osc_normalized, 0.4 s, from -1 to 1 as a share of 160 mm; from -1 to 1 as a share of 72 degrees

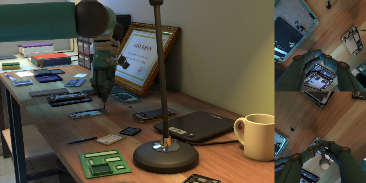R 516 -98 74, 0 0 -100, -75 -66 0, 4, tips 0 -10 145, 12 10 146, -12 12 146. L 563 42 38, -28 -12 -95, -70 -65 29, 0, tips 0 6 145, 12 -4 146, -12 -3 146. Base. Camera 71 -1256 391, 43 87 -25, 90 -45 -2

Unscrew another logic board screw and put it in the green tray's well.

[-0.009, -0.012, 0.005, 0.001, 0.000, -0.575, 1.00, 0.000, 0.018, -0.015, 0.000, -0.016, -0.005, 0.000, -0.018, -0.006, 0.000, 0.000, 0.000, 0.000, 0.000, 0.000, 1.00, 0.000, 0.000, 0.000, 0.000, 0.000, 0.000, 0.000, 0.000, 0.000, 0.000, 0.000, 0.000]
